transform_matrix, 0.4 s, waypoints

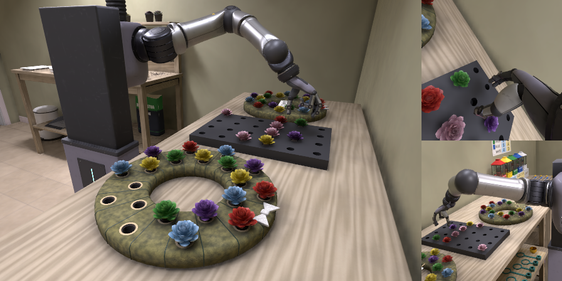R 114 -639 954, -1 0 -100, 15 -99 0, 59, tips 12 3 105, 20 75 106, 5 75 106, -8 34 55. Base. Camera -698 -695 1177, 84 38 -39, 41 -91 1
matrix: 0.988 0.153 -0.006 0.114 0.153 -0.988 0.002 -0.639 -0.005 -0.003 -1.000 0.954; gripper: 0.059; thumb: 0.012 0.003 0.105; index: 0.020 0.075 0.106; middle: 0.005 0.075 0.106; ring: -0.008 0.034 0.055
base: 0.000 0.000 0.000

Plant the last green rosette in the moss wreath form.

matrix: 0.958 0.287 0.003 0.169 0.287 -0.958 -0.001 -0.639 0.002 0.002 -1.000 0.935; thumb: 0.012 0.004 0.105
